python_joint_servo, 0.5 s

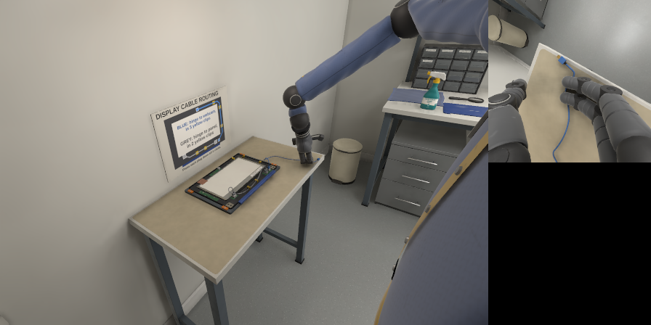R joints 92 55 -128 96 -69 -21 12, 690 -604 830, 2 -41 -91, -51 78 -36, 63, tips 0 -91 176, 15 -4 167, -15 -6 166. Torso joints 824. Base. Camera 164 329 1468, 61 -59 -52, -72 -70 -5
arm.servo_j([1.612, 0.953, -2.241, 1.667, -1.199, -0.370, 0.205])
arm.gripper.move(0.063)
arm.move_thumb(0.000, -0.091, 0.176)
arm.move_index(0.015, -0.004, 0.167)
arm.move_middle(-0.015, -0.006, 0.166)
torso.move(0.824)
base.move(0.000, 0.000, 0.000)

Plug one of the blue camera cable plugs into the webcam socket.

arm.servo_j([1.568, 0.986, -2.190, 1.686, -1.192, -0.424, 0.093])
arm.gripper.move(0.068)
arm.move_middle(-0.015, 0.003, 0.171)
torso.move(0.829)
